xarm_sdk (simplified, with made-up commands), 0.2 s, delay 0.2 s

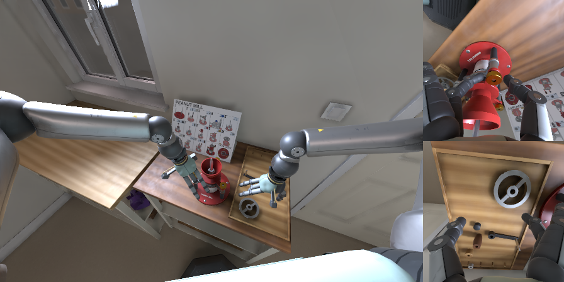R 367 -272 96, 0 1 -100, 32 95 1, 104, tips 0 -62 145, 23 102 129, 0 60 147, -23 102 129. L 481 26 137, 10 -23 -97, 93 36 1, 36, tips 0 28 145, 23 -102 129, 0 -26 147, -23 -102 129. Base. Camera 136 -12 698, 70 -9 -71, -13 -99 0
right.set_servo_cartesian([366.6, -272.2, 96.0, 179.3, 0.0, 161.2])
right.set_gripper_position(703)
right.move_thumb(0.0, -61.9, 145.1)
right.move_index(23.0, 102.3, 129.4)
right.move_middle(0.0, 60.2, 146.6)
right.move_ring(-23.0, 102.3, 129.2)
left.set_servo_cartesian([481.3, 25.8, 137.4, 179.5, 14.5, 110.8])
left.set_gripper_position(246)
left.move_thumb(0.0, 27.7, 145.3)
left.move_index(23.0, -102.4, 129.4)
left.move_middle(0.0, -26.4, 146.6)
left.move_ring(-23.0, -102.1, 129.4)
base.move(0.0, 0.0, 0.0)

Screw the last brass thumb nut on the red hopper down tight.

right.set_servo_cartesian([366.8, -272.2, 95.9, 179.3, 0.0, 161.2])
right.set_gripper_position(707)
right.move_thumb(0.0, -62.1, 144.9)
right.move_index(23.0, 102.2, 129.5)
right.move_middle(0.0, 60.6, 146.5)
right.move_ring(-23.0, 102.0, 129.5)
left.set_servo_cartesian([481.2, 25.9, 137.3, 179.5, 14.5, 111.1])
left.set_gripper_position(122)
left.move_thumb(0.0, 16.4, 145.3)
left.move_index(23.0, -101.9, 129.0)
left.move_middle(0.0, -16.1, 146.6)
left.move_ring(-23.0, -103.0, 128.7)
base.move(-0.1, -0.1, 0.0)
